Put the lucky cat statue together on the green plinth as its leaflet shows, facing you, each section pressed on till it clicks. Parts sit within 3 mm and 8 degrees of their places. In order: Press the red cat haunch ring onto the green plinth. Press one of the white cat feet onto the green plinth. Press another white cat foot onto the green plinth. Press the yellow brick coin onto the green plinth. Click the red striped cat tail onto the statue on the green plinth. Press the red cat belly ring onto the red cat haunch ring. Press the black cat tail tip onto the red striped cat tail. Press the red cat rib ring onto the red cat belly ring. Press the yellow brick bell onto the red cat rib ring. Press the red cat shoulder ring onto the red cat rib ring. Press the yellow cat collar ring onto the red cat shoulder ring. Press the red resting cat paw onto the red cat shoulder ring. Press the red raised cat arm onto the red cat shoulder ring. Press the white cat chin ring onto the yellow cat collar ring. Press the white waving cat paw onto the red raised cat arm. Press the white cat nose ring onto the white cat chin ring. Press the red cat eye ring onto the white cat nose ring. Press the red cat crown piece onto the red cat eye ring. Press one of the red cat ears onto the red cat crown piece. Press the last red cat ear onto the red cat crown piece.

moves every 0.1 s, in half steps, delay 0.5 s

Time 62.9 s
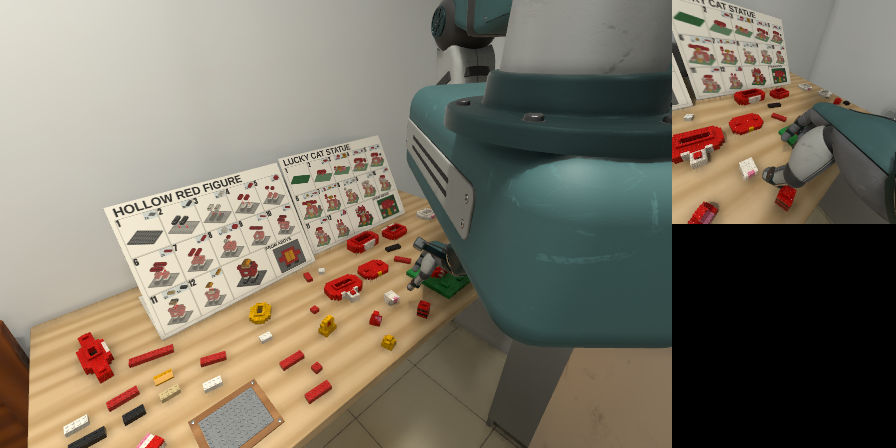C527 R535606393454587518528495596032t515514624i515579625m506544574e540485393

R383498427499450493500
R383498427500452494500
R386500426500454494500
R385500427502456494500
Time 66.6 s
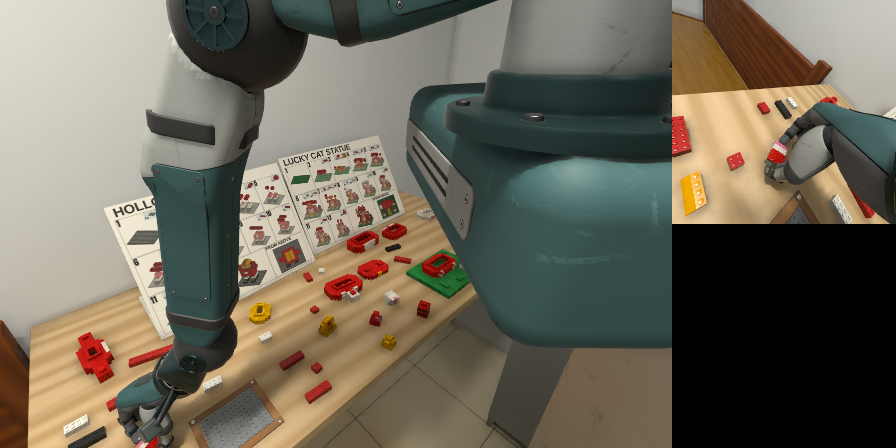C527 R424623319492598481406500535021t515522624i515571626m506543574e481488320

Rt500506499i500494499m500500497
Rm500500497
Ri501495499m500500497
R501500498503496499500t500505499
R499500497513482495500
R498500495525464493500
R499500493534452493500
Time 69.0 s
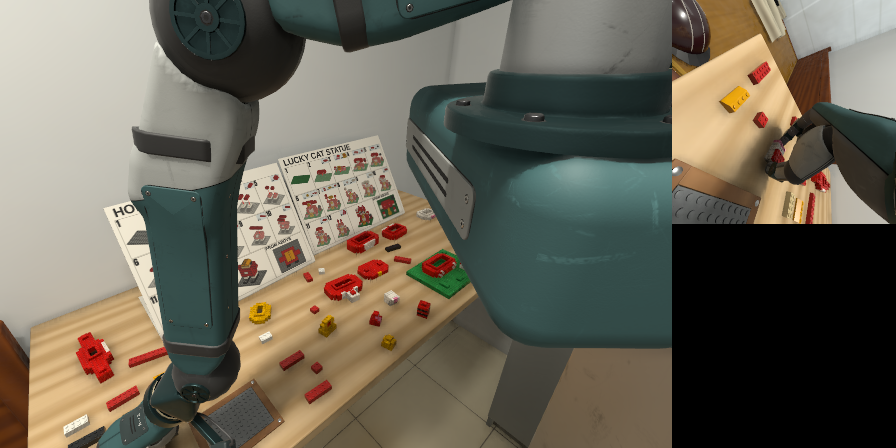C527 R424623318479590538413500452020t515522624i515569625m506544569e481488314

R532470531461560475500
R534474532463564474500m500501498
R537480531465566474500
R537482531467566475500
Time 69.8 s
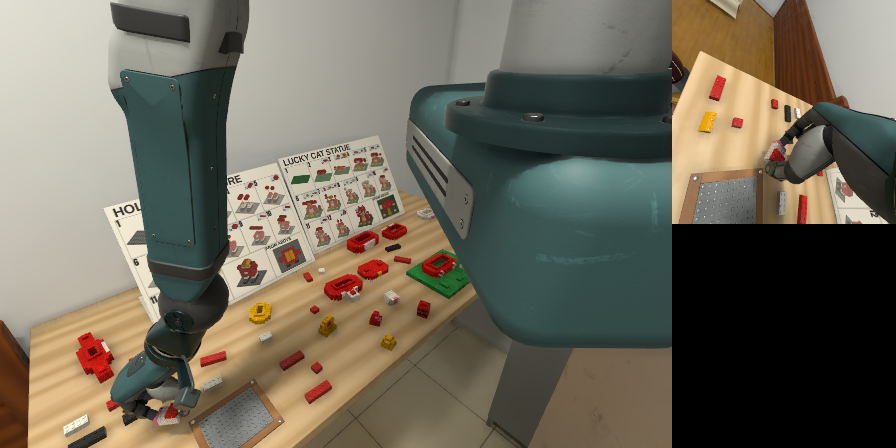C527 R434609324514599505401514503019t515523624i515569625m506545563e481468322

R541490531480570474500
R541492531482572475500
R542492529487570475500
R542492529489570474500
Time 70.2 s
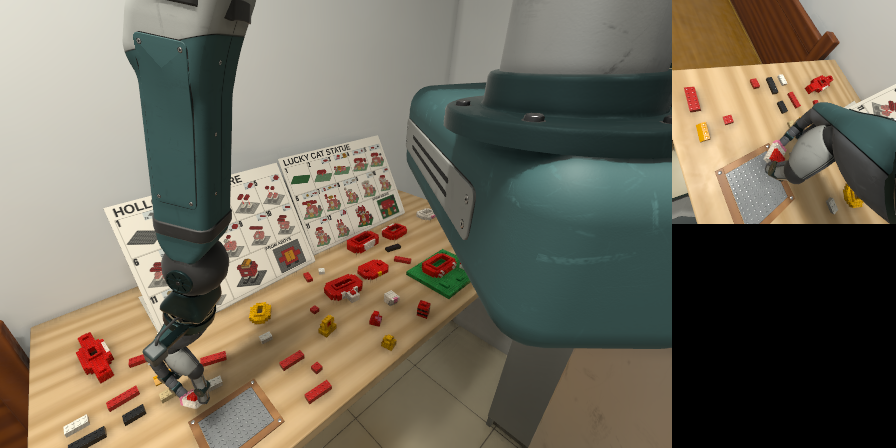C527 R442606329526593474417535543019t515523624i515569625m506545563e482463328

R543492527490570472500
R542494524493570471500
R543494522496570472500
R541494522499568471500
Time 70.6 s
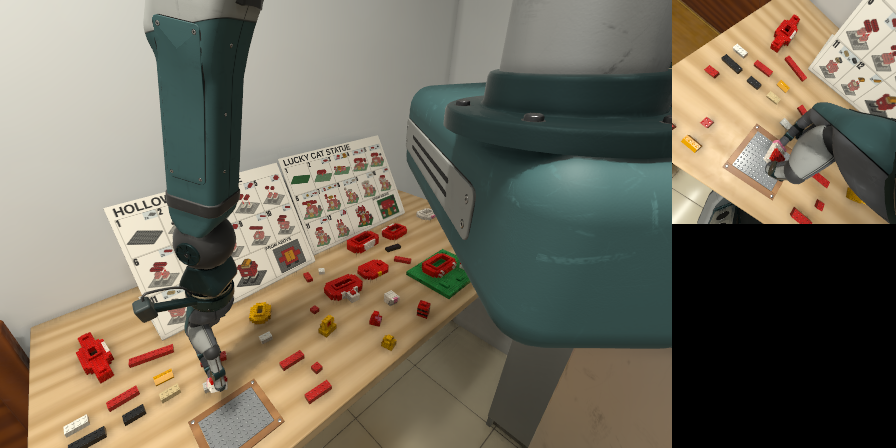C527 R450604334522584450455554571019t515523624i515569625m506545563e484461334

R541494522500566470500
R540494519502566468500
R541494517505566467500
R539494516508564466500
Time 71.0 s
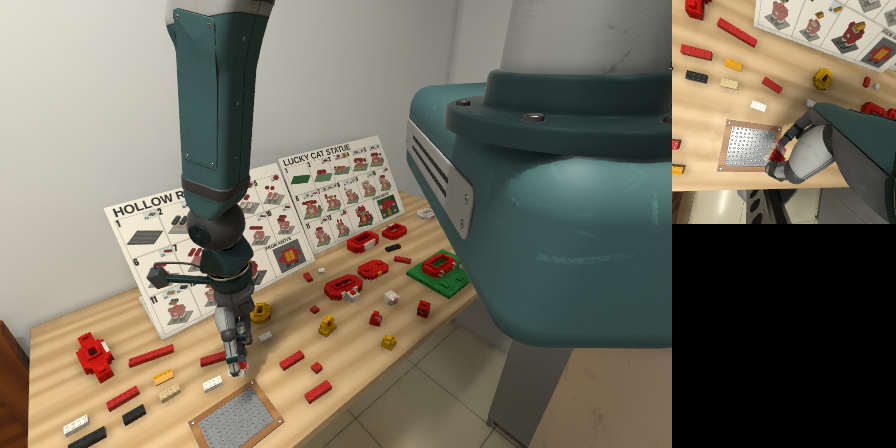C527 R458602339509577437504563578019t515523624i515569625m506545563e486460340

R539496516509562465500
R539498516511560463500
R537500516514558462500
R537502516516556463500
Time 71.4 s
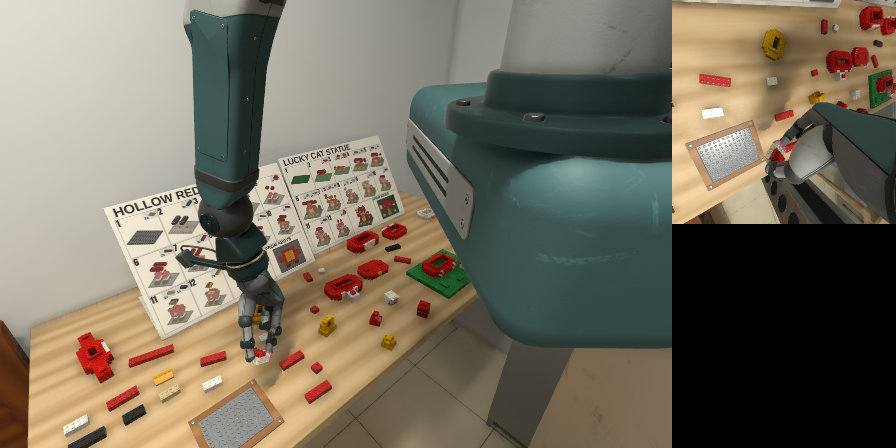C527 R466601344494578438552556565019t515523624i515568625m506545563e488460344

R535508515518554462500
R531514515517548464500
R525524513515538469500
R518530510512528477500
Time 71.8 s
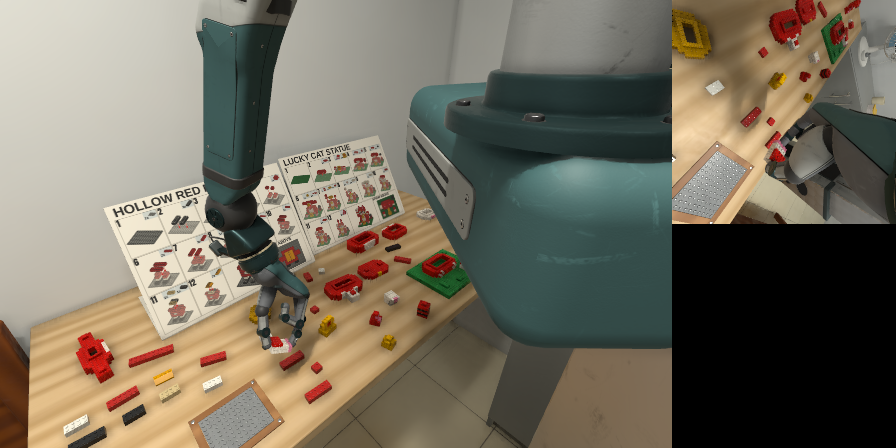C527 R474600348489584448586534537019t515523624i515568625m506545563e489463348

R511522505505514487500
R504508500502504494500
R501500498
hold
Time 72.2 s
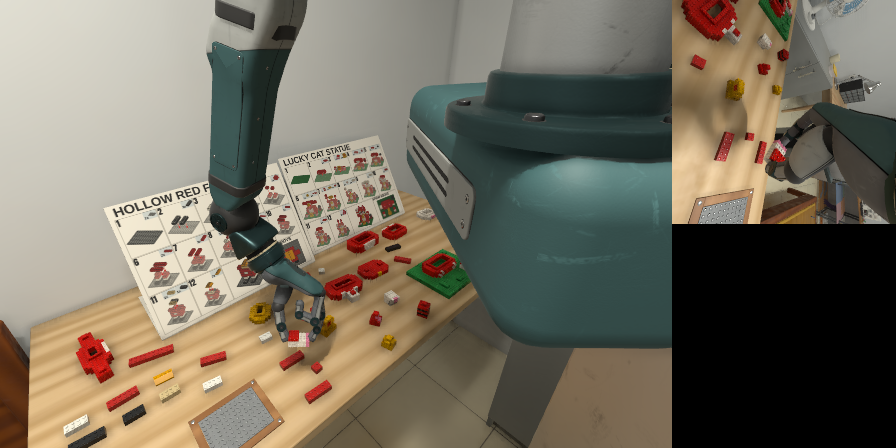C527 R481602352495592462600507504019t515523624i515568625m506545563e489471351

B500500499
B500500492
B500500479
R501500503 B500500463
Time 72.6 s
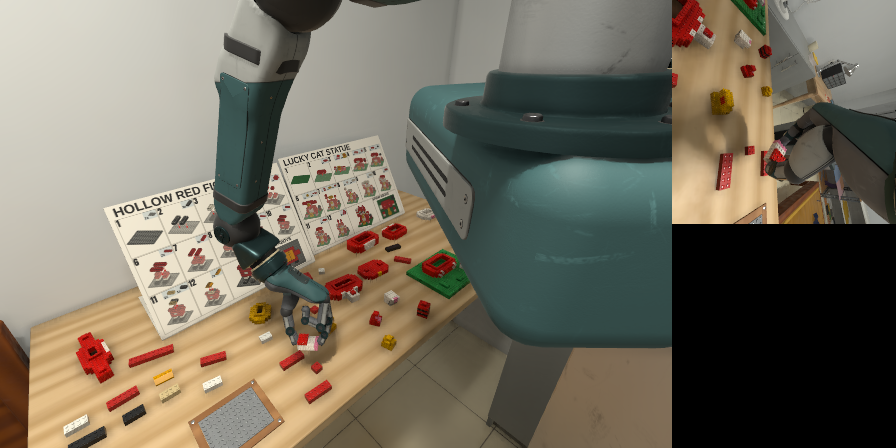C527 R483606353499594466600499495019t515523624i515568625m506545563e489476351

B500500448
R503500503500502500500 B500500437
B500500429
B500500424
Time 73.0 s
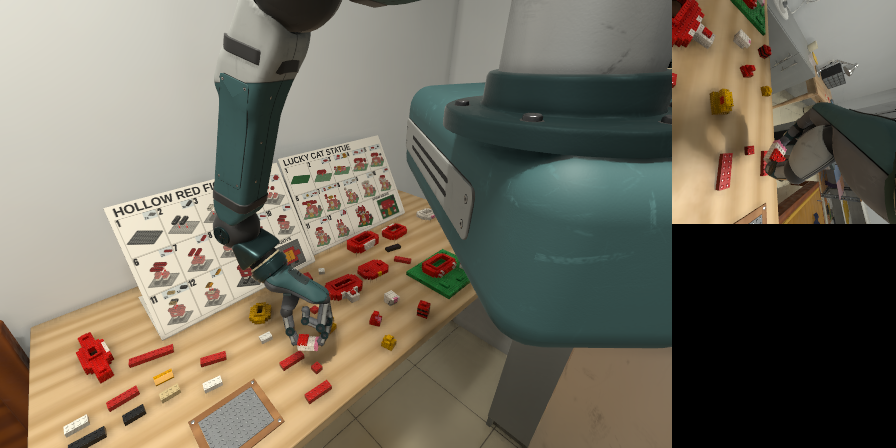C527 R484606354499594466600499494019t515523624i515568625m506545563e491476353

B500500422
R502500501 B500500425
B500500431
B500500440
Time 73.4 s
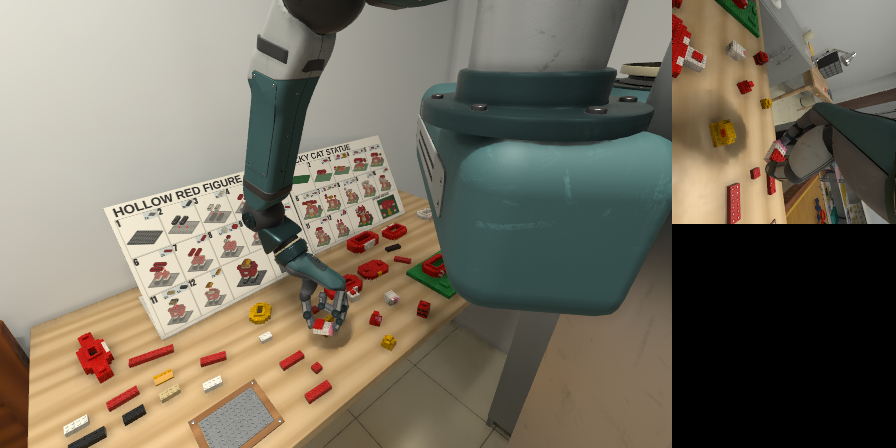C527 R494606366494594466598499478019t515523624i515568625m506545563e501476364

B500500451
B500500466
R497498497 B500500482
B505500495
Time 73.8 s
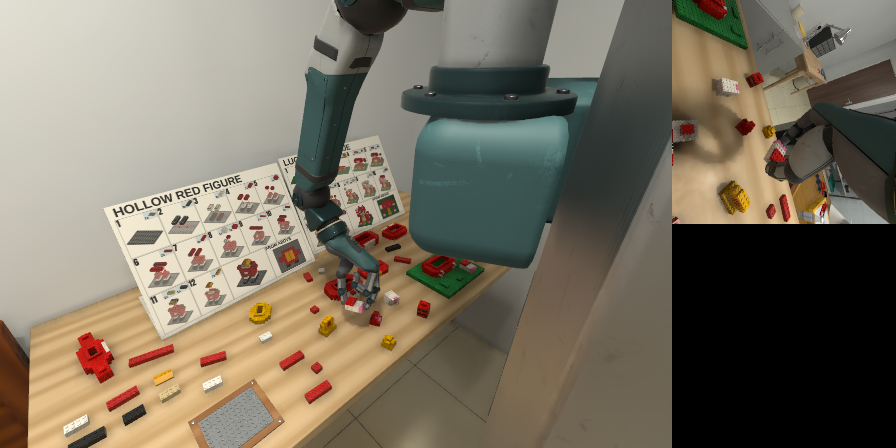C527 R510606379486594469591499458019t515523624i515568625m506545563e517476377

R496500498500498500500 B518500500
B534500501
R504502506t499512498i502489498 B547500500
B552500500
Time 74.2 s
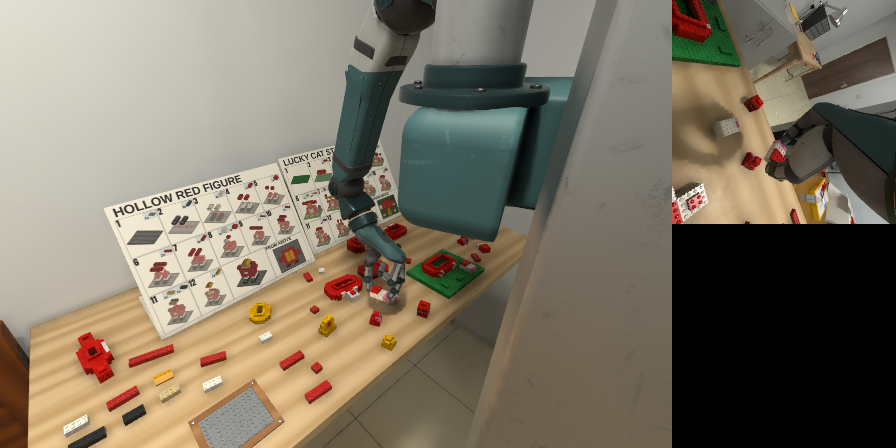C527 R521606386482594470585499447019t515523624i515568625m506545563e526476381

B547500500
B535500500
B518500500
hold
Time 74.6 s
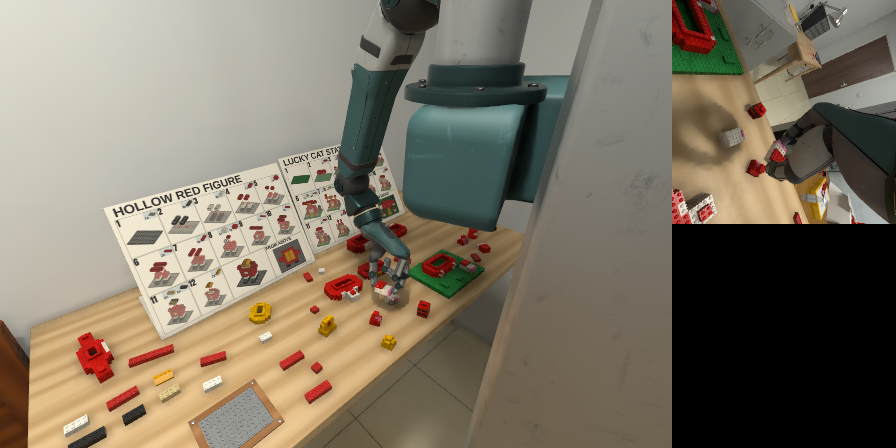C527 R525606393483594471585499447019t515523624i515568625m506545563e531476391

Rt502511498
hold
hold
hold
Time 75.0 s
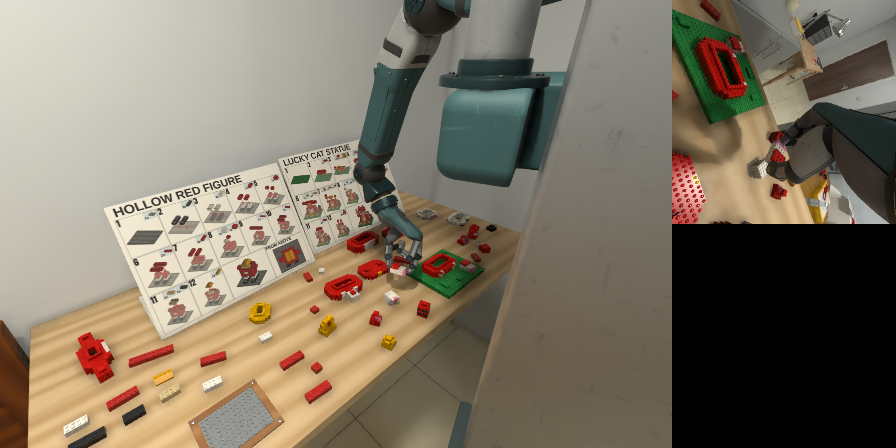C527 R535606409482594470585499447019t514523624i515569626m506545563e539476404

hold
hold
R507486499500502500500
R517476501500504500500
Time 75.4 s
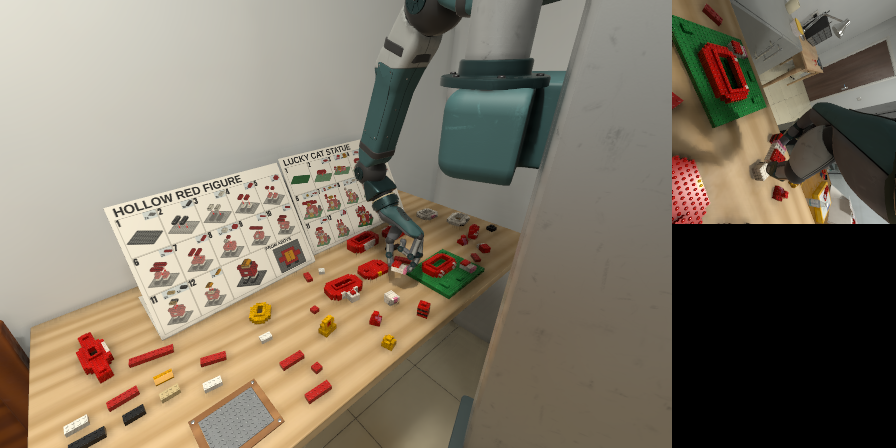C527 R535606408483594470585499447019t514523624i515569626m506545563e539476404

R540480502500510500500
R565494499500518500500
R590512499500526500500
R602528500500530500500
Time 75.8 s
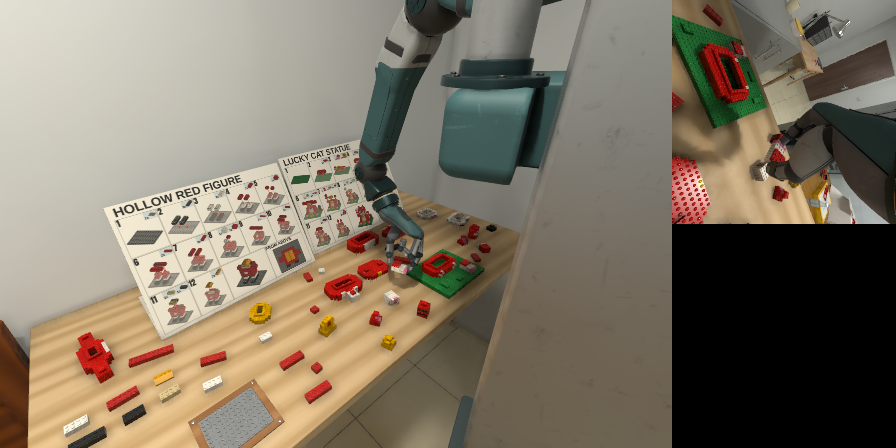C527 R535606408482594470585499447019t514523624i515569626m506545563e539475404

R594542499500530500500
R574548499500524500500t502512498
R544548499501516498500
R520544498501508498500
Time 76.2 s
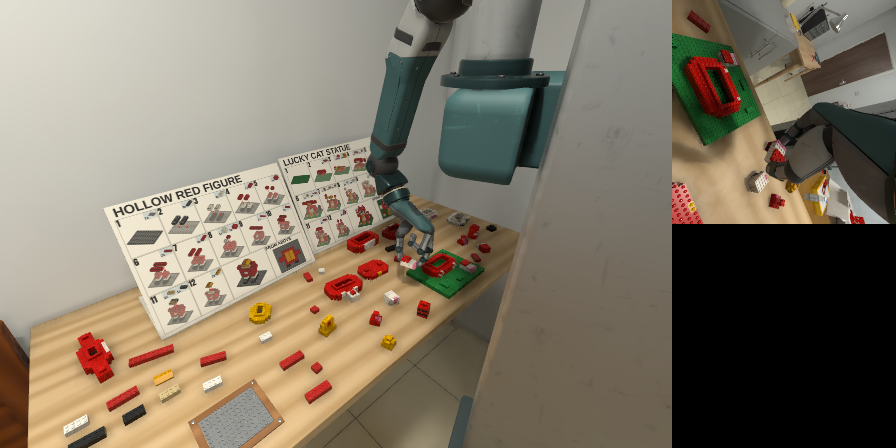C527 R544603408479594472579499439019t514523624i515569626m506545563e548471409

R505528498
hold
R497500501
hold
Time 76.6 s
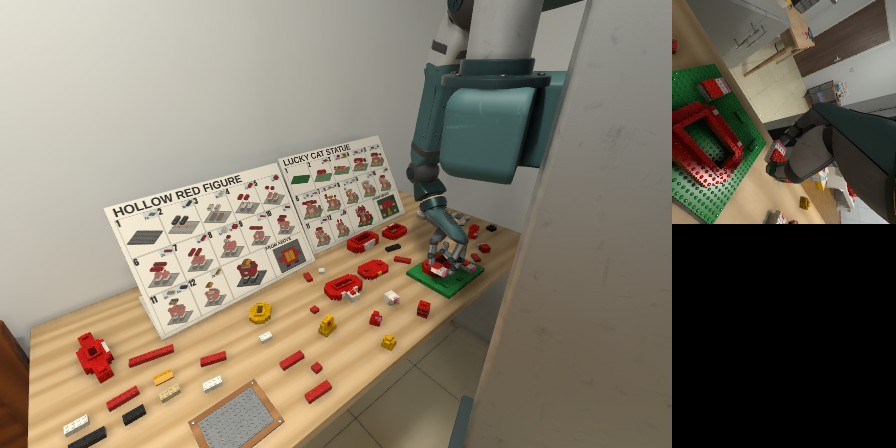C527 R562612409474594476566500425019t515523624i515569626m506545563e563478415

R500500500503500499500
R500504500507502499500
R501508498510504498500
R501508498507504499500
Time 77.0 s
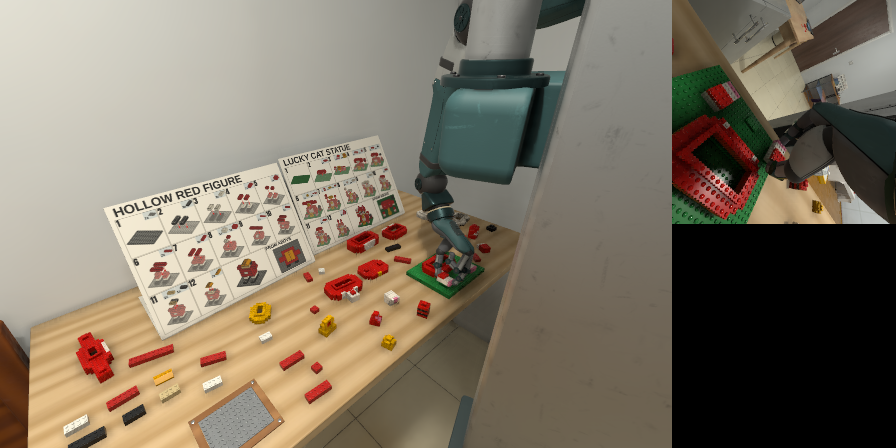C527 R564617409474594477565499424019t515523625i515569626m506545563e563482414

R500508500
R499508502
R500508500
R501506498
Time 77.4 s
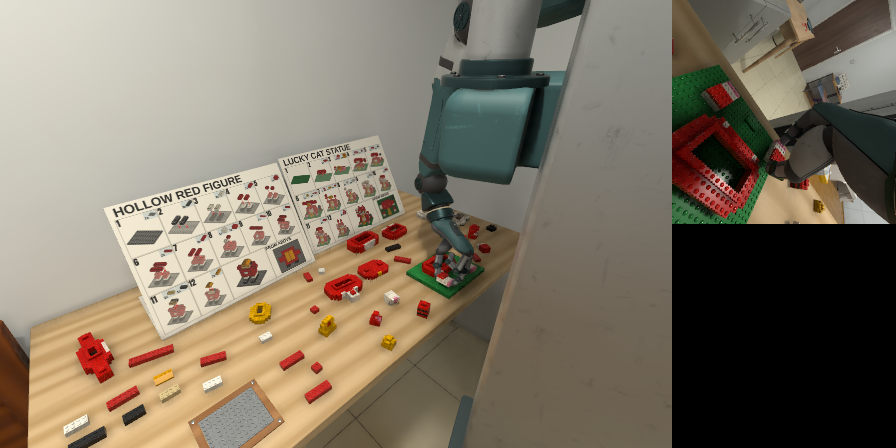C527 R564617409474595480564501423019t515523625i515569626m506545563e563481414

R501506498
R498506499
hold
R500504500
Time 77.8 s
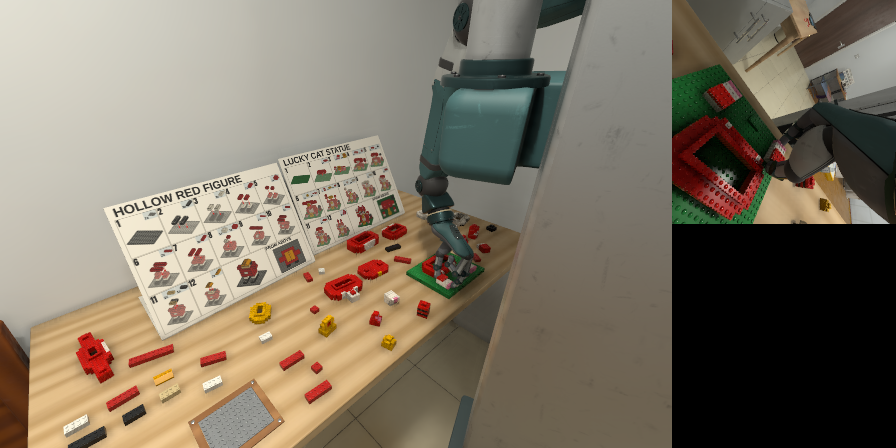C527 R564619409474595483563503422019t515523625i515569626m506545563e563482414

hold
hold
hold
R500502500t501509498i500492498
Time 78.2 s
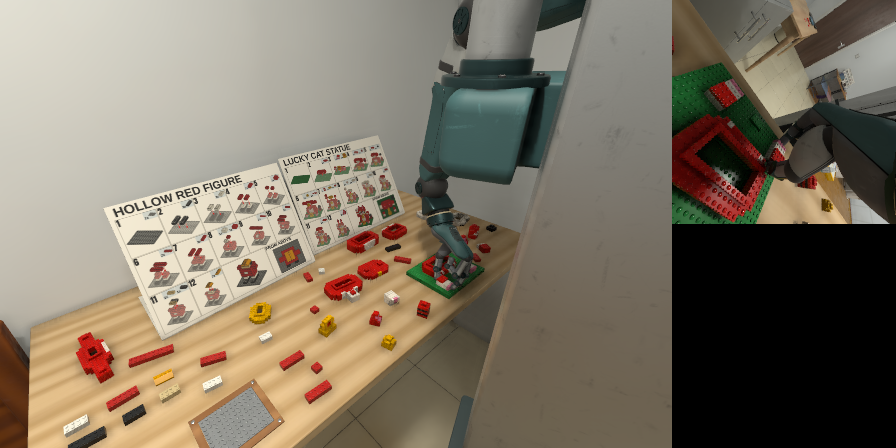C527 R563620409475595483563503422019t515523625i516569626m506545563e563483414

Rt500503500i500497500
Rt500499500i500501500
Rt500497500i501503500
Rt500495500i500505500
R500500500t500495500i500506500m500499505
Rt500497500m500499506
